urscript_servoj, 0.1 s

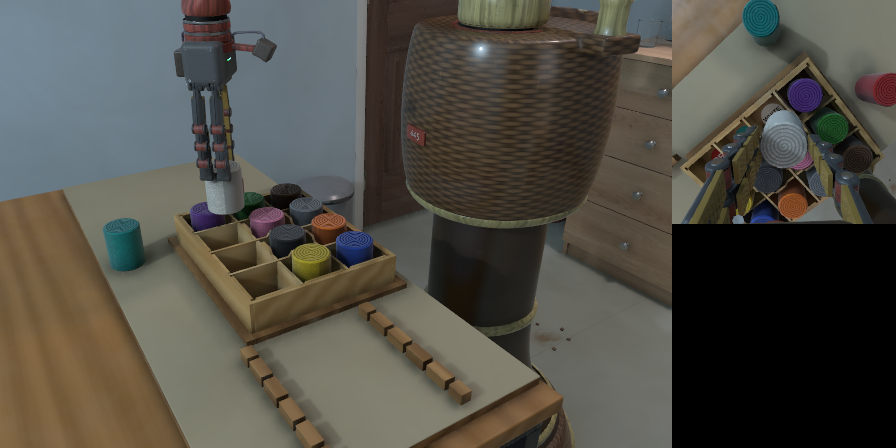R joints -6 22 42 85 -1 31 37, 583 57 951, -1 -1 -100, -50 -87 1, 54. Torso joints 366. Base. Camera 757 877 1257, -36 -81 -45, -91 41 0
servoj([-0.1065, 0.3884, 0.7287, 1.4861, -0.0209, 0.5407, 0.6464])
rq_move(150)
set_torso([0.366])
set_base([0.000, 0.000, 0.0000])

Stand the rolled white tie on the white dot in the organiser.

servoj([-0.1297, 0.4208, 0.7257, 1.4560, -0.0069, 0.5351, 0.6581])
rq_move(159)
set_base([0.000, 0.000, 0.0003])
